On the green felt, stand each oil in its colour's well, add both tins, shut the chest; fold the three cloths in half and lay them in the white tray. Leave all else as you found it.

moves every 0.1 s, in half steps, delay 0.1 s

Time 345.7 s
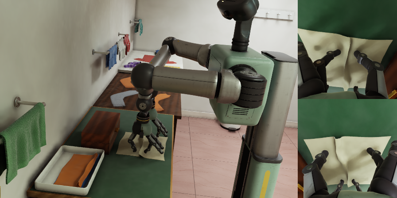C519 R513680621500600500600500491102t500439645i523603629m500559647r477603629e538571679 L506681579500600500400500509034t500527645i523397629m500475647r477398629e504573514

R501508498
R501506498
R501506498
R501506498
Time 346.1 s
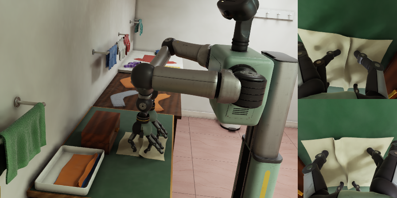C519 R513681621500600500600500491102t500439645i523603629m500559646r477603629e538572679 L506681579500600500400500509034t500527645i523397629m500475647r477398629e504573514

Lt500500499
hold
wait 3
Rt500497499m500502501
Rt500492499m500506501
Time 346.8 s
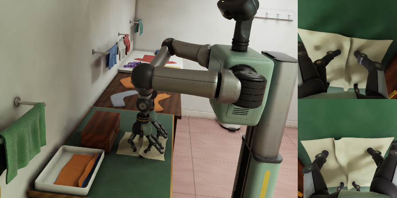C519 R513682621501600499600499491103t500439645i523603629m500560646r477603629e538572679 L506681579500600500400500509033t500527644i523397629m500475647r477398629e504573514

Rt500488499m500511501 Lt500500501
Rm500513500
R507506498t500495500m500513498
Rm500509498
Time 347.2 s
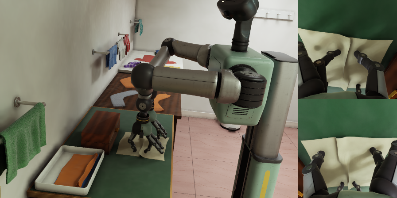C519 R513681621501600499600499491122t500429644i523603629m500569648r477603629e538572679 L506681579500600500400500509034t500527645i523397629m500475647r477398629e504573514

Rt500501501
hold
Rm500502499
Rt500505501i500499501m500496501
Rt500509502i500496504m500489504r500497503
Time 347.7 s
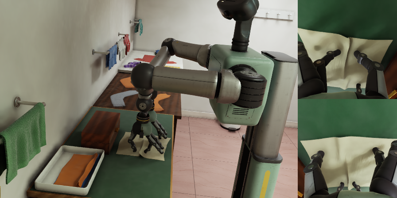C519 R513682621500600499600500491126t500428645i523603629m500574646r477603629e538572679 L506681579500600500400500509033t500526645i523397629m500475647r477398629e504573514

Rt500513503i500494505m500482505r500494505
Rt500512503i500494505m500482505r500494505
Rt500509502i500494505r500494505
Ri500494505m500487504r500494505 Lm500498501
